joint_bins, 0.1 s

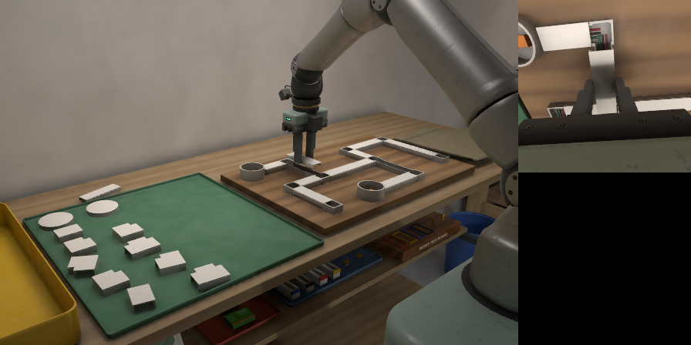R joints 13 50 -4 74 3 57 -17, 654 -163 70, -1 0 -100, -1 -100 0, 29. Torso joints 513. Camera -166 642 477, 72 -58 -37, -63 -78 1

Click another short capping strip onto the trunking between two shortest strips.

128 129 128 127 128 129 128 46 128
